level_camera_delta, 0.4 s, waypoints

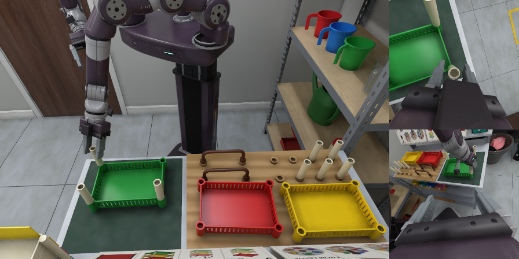R -406 479 866, 39 59 -71, -91 10 -41, 94. L -379 668 560, -21 87 -44, -90 -1 43, 46. Base. Camera 803, -2 71 71, 100 3 0

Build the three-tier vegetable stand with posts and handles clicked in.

R500500500500500500500 L522465508500498500500 B500500500
